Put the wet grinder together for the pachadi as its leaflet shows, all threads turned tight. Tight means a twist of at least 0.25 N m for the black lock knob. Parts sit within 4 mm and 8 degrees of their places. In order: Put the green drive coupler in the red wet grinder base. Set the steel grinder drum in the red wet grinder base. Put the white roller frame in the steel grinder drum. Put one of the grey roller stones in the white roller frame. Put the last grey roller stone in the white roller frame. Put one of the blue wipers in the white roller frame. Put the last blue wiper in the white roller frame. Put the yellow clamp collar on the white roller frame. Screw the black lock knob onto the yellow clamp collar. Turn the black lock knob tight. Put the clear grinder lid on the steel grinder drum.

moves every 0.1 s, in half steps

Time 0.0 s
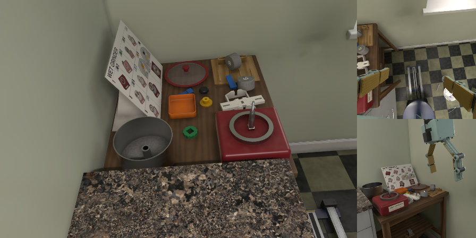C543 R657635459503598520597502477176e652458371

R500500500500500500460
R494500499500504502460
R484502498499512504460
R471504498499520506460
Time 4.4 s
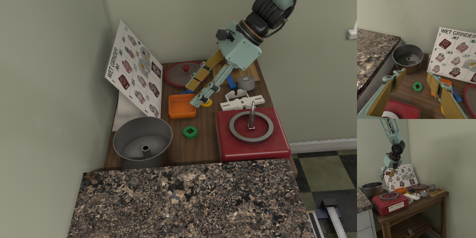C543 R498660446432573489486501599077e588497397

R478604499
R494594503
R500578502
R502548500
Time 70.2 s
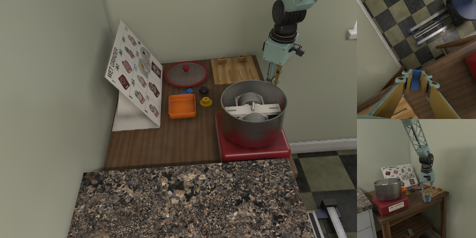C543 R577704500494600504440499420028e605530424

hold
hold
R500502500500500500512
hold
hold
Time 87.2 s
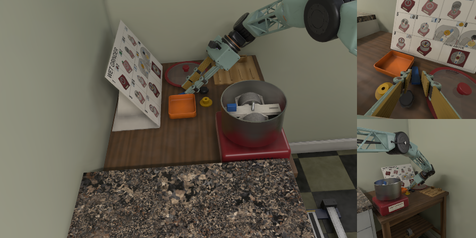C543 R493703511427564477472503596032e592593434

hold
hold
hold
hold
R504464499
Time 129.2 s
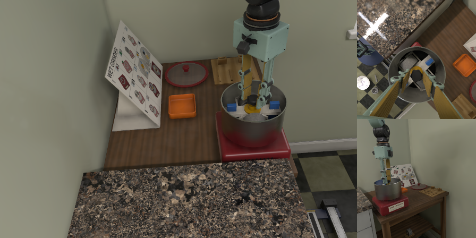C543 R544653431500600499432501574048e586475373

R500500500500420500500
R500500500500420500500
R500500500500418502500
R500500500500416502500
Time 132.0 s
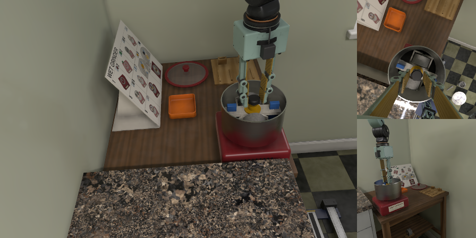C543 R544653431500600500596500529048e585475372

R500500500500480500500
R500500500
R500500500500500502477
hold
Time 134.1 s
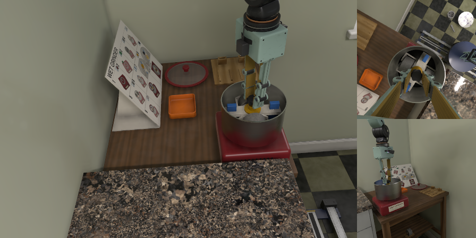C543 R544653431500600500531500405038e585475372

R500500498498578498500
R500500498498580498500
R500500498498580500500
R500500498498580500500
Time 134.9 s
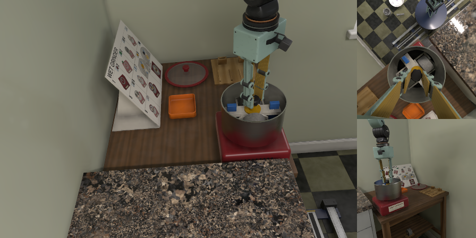C543 R544653431500600500422500438038e585475373

R500500498498582500500
R500500498500582500500
R500500498500582500500
R500500498500584500500
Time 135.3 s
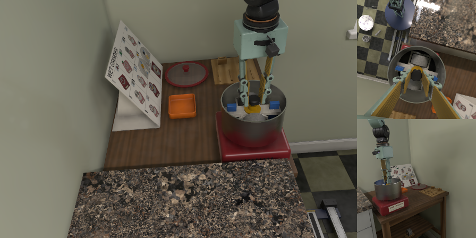C543 R544653431500600500400500495038e585475373

R500500498498582500500
R500500498498582500500
R498500498498584500500
R498500498500582500500
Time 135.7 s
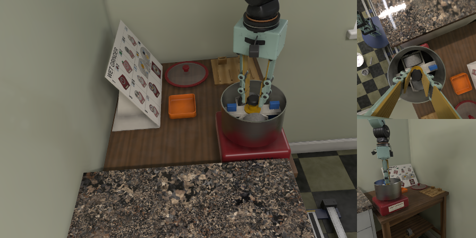C543 R544653431500600499417500555038e586475373

R498500498500580500500
R498500498498580500500
R498500498498580500500
R498500498498580500500
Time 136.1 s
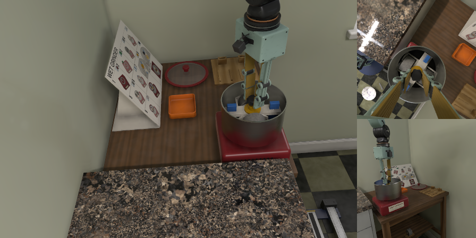C543 R544654431499600499463500593038e586475373

R498500498498580500500
R498500498498578500500
R498500498498578500500
R498500498498580500500
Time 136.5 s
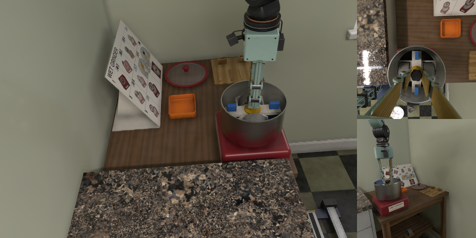C543 R544654431499600500522500597038e586475373

R498500498498580500500
R498500498498568500500
R498500498498536500500
hold
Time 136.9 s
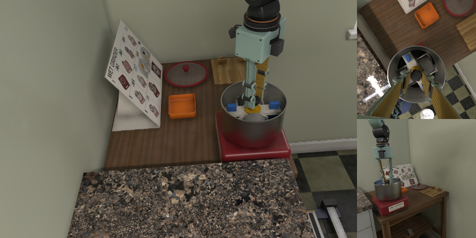C543 R544654431500600500564500577038e585475373

hold
R500500500500500500500
hold
hold
hold
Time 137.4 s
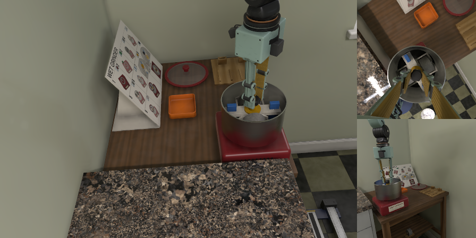C543 R544654431500600500564500577038e585475373

R500500500500500500510
hold
hold
hold
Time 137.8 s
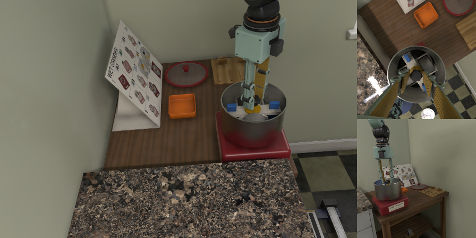C543 R544654431500600500564500577048e585475373

hold
R500500500500482500500
R498500500500454502500
R498500498500438502500
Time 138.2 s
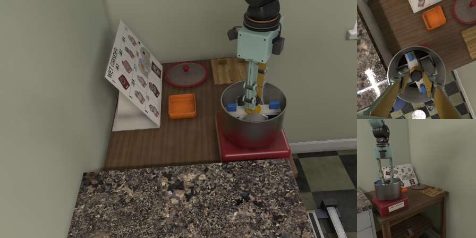C543 R544654431499600500546501589048e586475373

R500498500500432500500
R500500500500426500500
R500500500500422500500
R500500500500422500500
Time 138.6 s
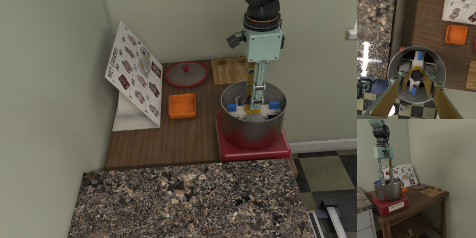C543 R544653431499600499491500600048e586475373

R500500500500420500500
R500500500500420500500
R500500500500420500500
R500500500500422500500
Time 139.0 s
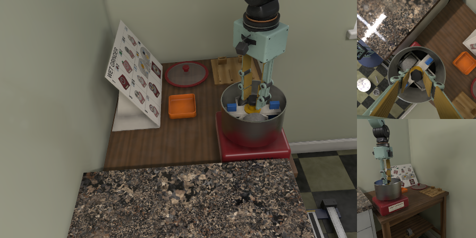C543 R544653431500600499436500576048e585475373

R500500500500420500500
R500500500500420500500
R500500500500418500500
R500500500500418500500
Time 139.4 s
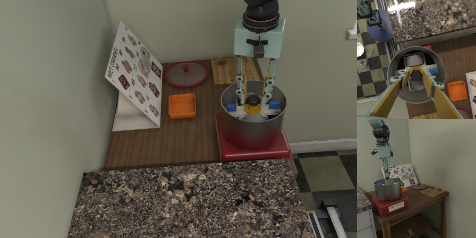C543 R544653431500600499403500525048e585475373

R500500500500418502500
R500500500500418502500
R500500500500418500500
R500500500500416500500
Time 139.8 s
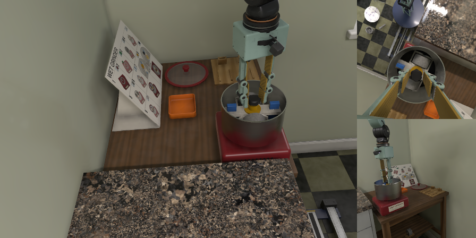C543 R544653431500600499407500463048e585475373

R500500500500418500500
R502500500500420500500
R500500500500420500500
R500500500500420500500
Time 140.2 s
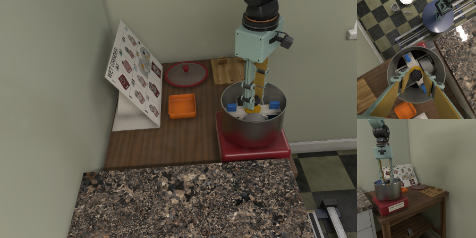C543 R544653431500600499446500416048e585475373

R500500500500420500500
R500500498500420500500
R500500500500422502500
R500500500500422502500
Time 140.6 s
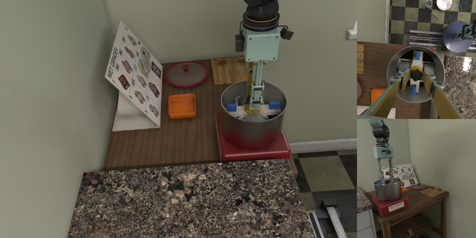C543 R544653431500600499503499400048e585475373

R500500500500420500500
R500500500500420500500
R500500500500422500500
R500500500500422502500
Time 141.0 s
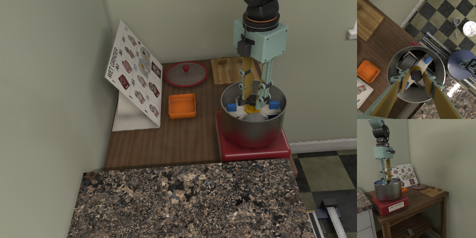C543 R544654431500600499559500420048e585475373

R498500500500420502500
R500500500502420502500
R500500500502420500500
R500500500500420500500
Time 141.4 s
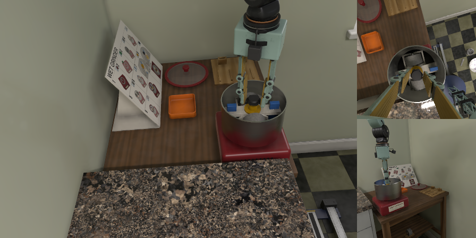C543 R544653431500600500595500468048e585475372

R500500502500420500500
R500500502500420500500
R500498500500422502500
R500500500500440502500
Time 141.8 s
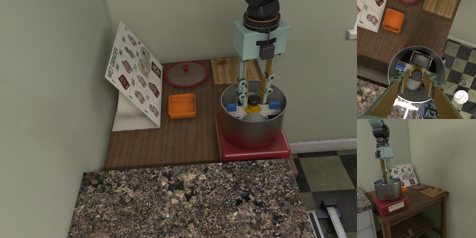C543 R544653431499600500596501526048e586475373

R500500500500470500500
hold
R500500500
R502500500500502500476
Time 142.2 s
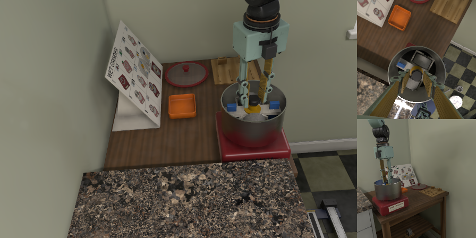C543 R544653431499600500594501533048e585475373

hold
hold
hold
hold
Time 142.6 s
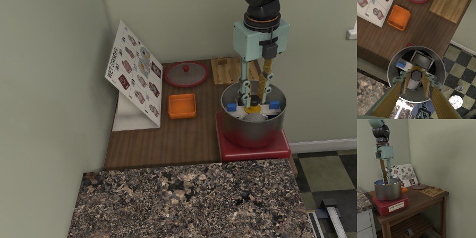C543 R544653431499600500594501533038e586475373

hold
R498500500500518500500
R498500500500550500500
R498500500500574500500
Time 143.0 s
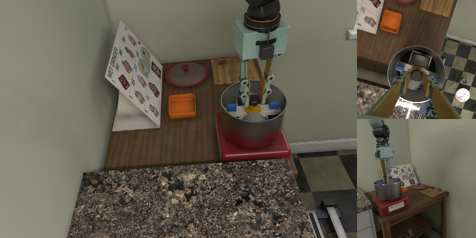C543 R544653431499600500600501509038e586475373

R498500500500580500500
R498500500500580500500
R498500500500580500500
R498500500498582500500
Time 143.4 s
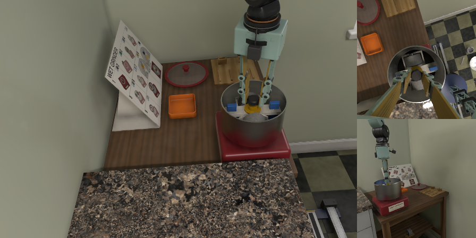C543 R544653431499600500587501451038e585475372

R498500500498582500500
R500500500500582498500
R500500500500582498500
R500500500498580500500
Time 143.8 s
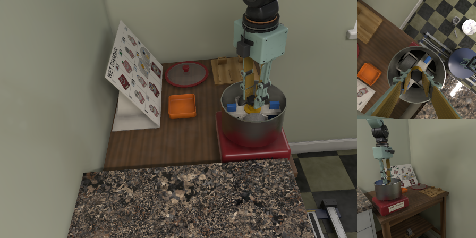C543 R544653431500600501543501410038e585475372

R500500500496580503500
R500500498498580500500
R500500498499580496500
R500500498498578498500
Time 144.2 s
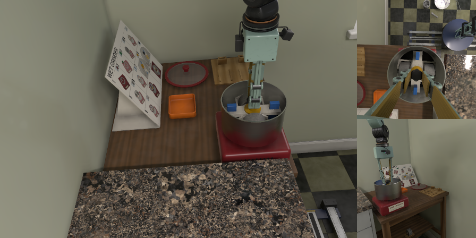C543 R544654431501600500484501401038e585475372

R500500498498580500500
R500500498498580502500
R500500498498580500500
R500500498498580500500
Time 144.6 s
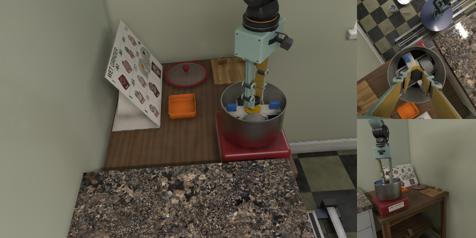C543 R544654431500600500430500429038e585475372

R500500498498580500500
R500500498498582500500
R500500498498582500500
R500500498498582500500
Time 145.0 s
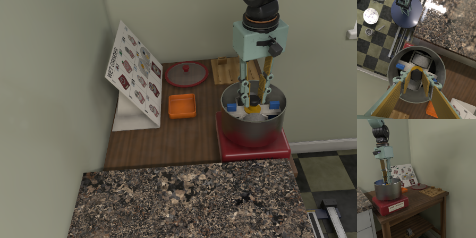C543 R544654431500600500402500482038e585475373

R500500498498582500500
R500500498498584500500
R500500498498584500500
R498500498498582500500
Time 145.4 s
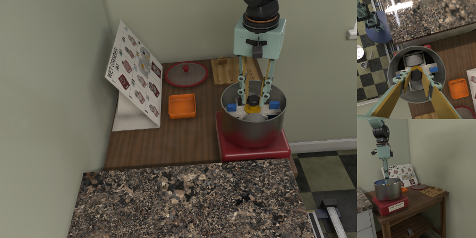C543 R544654431500600500410500544038e585475373

R498500498498580500500
R498502498498580500500
R498502498498580500500
R498502498498580500500
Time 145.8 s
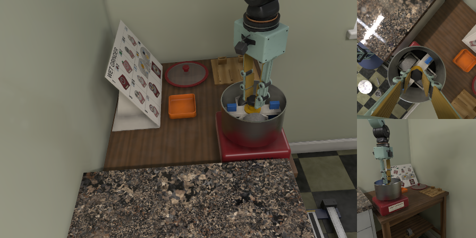C543 R544654431500600499452500588038e585475373

R498502498498580500500
R498502498498580500500
R498502498498580500500
R498502498498580500500
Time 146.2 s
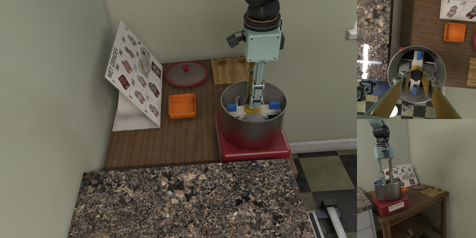C543 R544654431500600500511500599038e585475373

R498502498498578500500
R498502498498578500500
R498502498498574500500
R498502498498546500500
